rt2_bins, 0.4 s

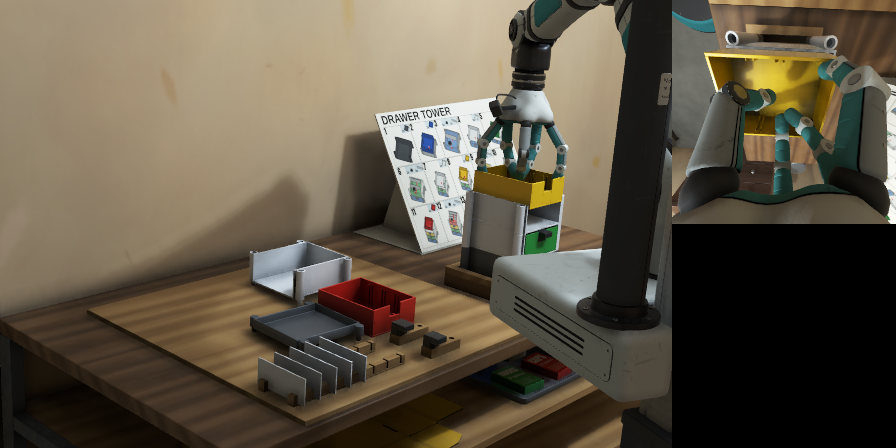R 673 -138 1021, -5 3 -100, 88 -47 -6, 14, tips 0 -29 146, 65 -18 148, 6 4 145, -6 4 145, -65 -19 148. Base. Camera -932 890 1447, 89 -37 -28, -37 -93 5

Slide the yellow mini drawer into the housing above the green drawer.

0 128 129 121 127 128 128 255 128 128 128 128 128 128 128 128 128 128 128 128 128 128 128 128 128 128
